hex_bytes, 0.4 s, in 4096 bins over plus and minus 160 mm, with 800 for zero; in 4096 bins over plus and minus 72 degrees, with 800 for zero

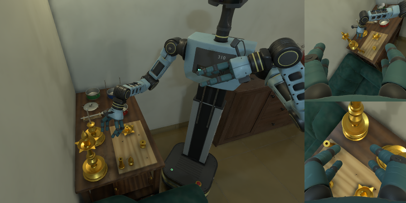R -210 688 640, -30 85 -44, -84 -2 54, 56, tips 19 -36 131, 19 36 132, -19 36 131, -19 -36 131. L 195 296 530, -81 53 26, 51 42 75, 112, tips 19 66 131, 19 -66 131, -19 -66 131, -19 66 131. Base. Camera 867, 1 60 80, 100 -2 0

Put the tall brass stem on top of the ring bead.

8F5487AB186C8077728118008008008008008008008008008008008007FC8007FC800800800000800800800800800800800800800800800800800800800
